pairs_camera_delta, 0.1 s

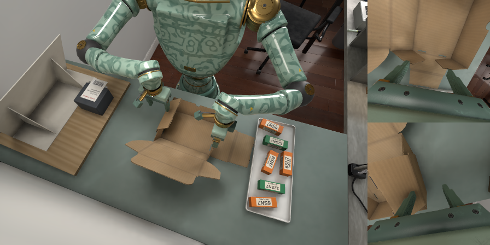R -103 -70 817, 4 43 90, -92 -33 20, 68. L 138 43 761, 4 43 90, 36 -85 39, 95. Base. Camera 820, -4 -43 -90

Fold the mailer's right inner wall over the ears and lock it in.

R: position x=+0 y=+0 z=+0 rotation rx=+0.0 ry=+0.0 rz=+0.1 grip=+1 | L: position x=+1 y=+5 z=+11 rotation rx=-0.1 ry=+0.0 rz=+0.0 | base forward=+0 left=+0 turn_left=+0.0
